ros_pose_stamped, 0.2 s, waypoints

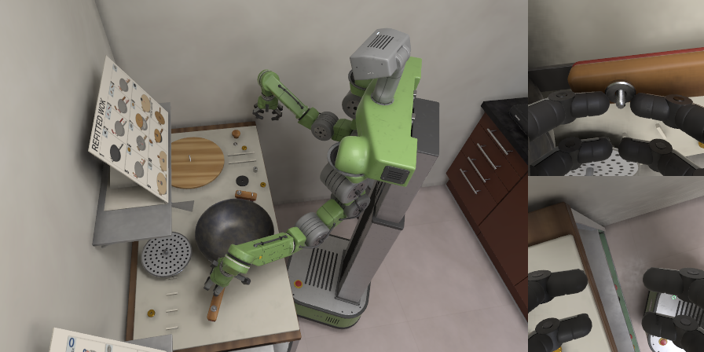R 477 -344 122, 4 -19 -98, -98 -19 0, 36, tips 18 -26 131, 18 26 130, -18 26 131, -18 -26 130. L 423 485 91, 39 -3 -92, 6 100 0, 13, tips 18 17 131, 18 -13 131, -18 -10 130, -18 10 130. Base. Camera 133 952 1327, 16 -61 -78, -96 -29 2
right_pose: {position: {x: 0.4768, y: -0.3442, z: 0.1220}, orientation: {x: 0.768, y: -0.633, z: 0.076, w: 0.063}}
right_gripper: {position: 0.0363}
right_thumb: {thumb_x: 0.0183, thumb_y: -0.0263, thumb_z: 0.1309}
right_index: {index_x: 0.0184, index_y: 0.0260, index_z: 0.1303}
right_middle: {middle_x: -0.0184, middle_y: 0.0265, middle_z: 0.1311}
right_ring: {ring_x: -0.0184, ring_y: -0.0262, ring_z: 0.1304}
left_pose: {position: {x: 0.4234, y: 0.4852, z: 0.0911}, orientation: {x: 0.032, y: 0.979, z: -0.007, w: 0.201}}
left_gripper: {position: 0.0133}
left_thumb: {thumb_x: 0.0181, thumb_y: 0.0167, thumb_z: 0.1310}
left_index: {index_x: 0.0184, index_y: -0.0126, index_z: 0.1312}
left_middle: {middle_x: -0.0184, middle_y: -0.0099, middle_z: 0.1300}
left_ring: {ring_x: -0.0184, ring_y: 0.0099, ring_z: 0.1302}
base: {forward: 0.0000, left: 0.0000, turn_left: 0.000}

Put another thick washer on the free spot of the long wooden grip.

right_pose: {position: {x: 0.4772, y: -0.3438, z: 0.1219}, orientation: {x: 0.768, y: -0.633, z: 0.076, w: 0.064}}
right_gripper: {position: 0.0365}
right_thumb: {thumb_x: 0.0183, thumb_y: -0.0262, thumb_z: 0.1309}
right_index: {index_x: 0.0184, index_y: 0.0255, index_z: 0.1300}
right_middle: {middle_x: -0.0184, middle_y: 0.0262, middle_z: 0.1310}
right_ring: {ring_x: -0.0184, ring_y: -0.0260, ring_z: 0.1300}
left_pose: {position: {x: 0.4234, y: 0.4855, z: 0.0897}, orientation: {x: 0.032, y: 0.979, z: -0.007, w: 0.200}}
left_gripper: {position: 0.0188}
left_thumb: {thumb_x: 0.0181, thumb_y: 0.0198, thumb_z: 0.1309}
left_index: {index_x: 0.0184, index_y: -0.0157, index_z: 0.1312}
left_middle: {middle_x: -0.0184, middle_y: -0.0129, middle_z: 0.1300}
left_ring: {ring_x: -0.0184, ring_y: 0.0124, ring_z: 0.1302}
